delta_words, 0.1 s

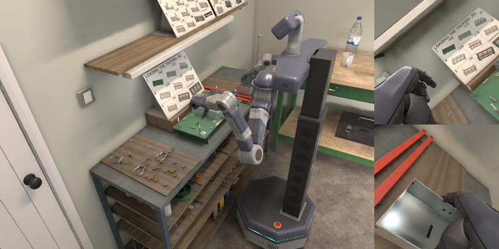R 386 983 1881, 1 100 0, -79 1 62, 96, tips 17 -9 123, 21 109 122, 3 103 125, -13 103 122, -28 106 101. L -4 727 1171, -31 88 36, 58 48 -66, 51, tips 15 -2 124, 14 -92 125, 6 -44 74, -10 -40 66, -21 -39 59. Base. Camera 1038, -4 57 82, 100 7 0

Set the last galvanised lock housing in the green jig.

R up 25 near 1 tipaway 0 close 11t498531502i500481505m500485501r501491501l500499500 L near 1 tipaway 0t500500500i500500500m500500500r500500499l500499500 B500500500
